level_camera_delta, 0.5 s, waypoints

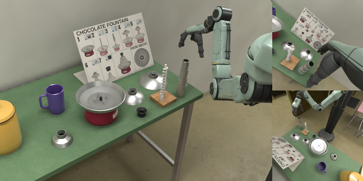R 324 809 1450, 0 100 0, -65 0 76, 115, tips 19 -13 147, 30 125 149, 8 126 150, -13 48 82. Camera 1128, 3 60 80, 100 -5 0

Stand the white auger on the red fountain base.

R472506488500502500484t500510501i500487500m500489500r500500499
